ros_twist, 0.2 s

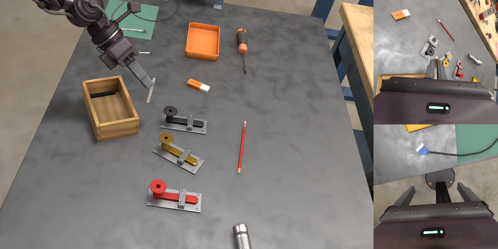R 303 53 256, 0 0 -100, 0 -100 0, 110. L 455 582 123, 71 -7 -70, 44 -73 52, 6. Camera 625 -108 743, -6 69 -72, 97 22 13

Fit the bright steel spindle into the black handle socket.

right_twist: {linear: {x: 0.000, y: 0.000, z: 0.000}, angular: {x: 0.00, y: 0.00, z: 0.00}}
right_gripper: {position: 0.110}
left_twist: {linear: {x: 0.088, y: 0.012, z: -0.017}, angular: {x: 1.15, y: -0.31, z: -0.58}}
left_gripper: {position: 0.000}
